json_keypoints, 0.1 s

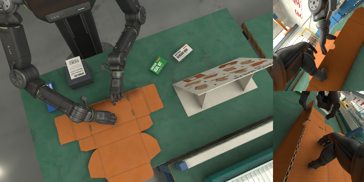R 547 -23 814, 2 1 -100, 37 93 2, 71, tips 12 -4 104, 18 80 105, 4 81 105, -10 81 102, -24 82 89. L 495 58 873, 49 -8 -87, -75 46 -47, 39, tips 15 -4 94, 12 -74 96, 5 -37 63, -8 -34 56, -18 -33 50. Base. Camera 801 36 1927, -28 12 -95, 38 93 0
{"right": {"points": [544.5, -24.3, 933.8, 529.8, -65.6, 813.1, 563.3, 19.5, 814.5], "thumb": [12.4, -3.6, 104.0], "index": [17.7, 80.0, 105.3], "middle": [3.6, 81.0, 104.8], "ring": [-10.4, 81.1, 102.2], "little": [-23.7, 81.5, 89.2]}, "left": {"points": [435.9, 67.8, 977.6, 472.2, 71.4, 859.6, 516.8, 44.2, 887.3], "thumb": [15.3, -3.7, 93.9], "index": [12.2, -74.0, 96.1], "middle": [5.1, -36.9, 62.6], "ring": [-8.2, -34.0, 55.7], "little": [-17.8, -32.7, 50.5]}, "base": [0.0, 0.0, 0.000]}

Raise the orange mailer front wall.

{"right": {"points": [545.1, -24.5, 915.9, 530.7, -60.5, 796.0, 558.6, 10.8, 795.7], "thumb": [14.4, 4.4, 106.0], "index": [17.8, 80.8, 105.4], "middle": [3.2, 81.5, 107.1]}, "left": {"points": [477.5, 72.8, 967.5, 503.5, 77.3, 846.5, 553.0, 50.9, 871.7], "thumb": [9.3, -1.7, 97.9], "index": [13.1, -75.4, 98.3], "middle": [5.1, -36.9, 62.7], "little": [-17.6, -32.7, 50.5]}, "base": [0.1, 0.1, 0.000]}
